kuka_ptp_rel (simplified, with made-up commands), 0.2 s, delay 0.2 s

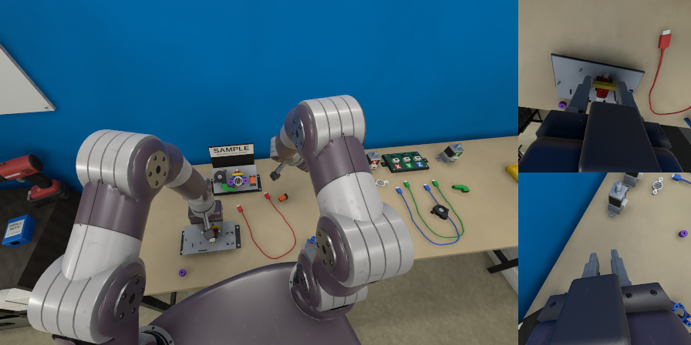R joints 9 1 55 93 -77 35 125, 429 -374 158, 22 -60 -77, -92 -39 4, 25. L joints -31 33 17 110 1 20 16, 364 3 65, -1 0 -100, -24 -97 0, 49. Torso joints 782. Base. Camera 12 -29 770, 57 -22 -79, -37 -93 0

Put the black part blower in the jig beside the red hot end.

R: PTP_REL {A1 -0.06, A2 0.10, A3 -0.07, A4 -0.06, A5 0.10, A6 0.06, A7 -0.07}
L: PTP_REL {A1 2.42, A2 -5.31, A3 -0.80, A4 3.19, A5 -3.75, A6 1.71, A7 4.11}
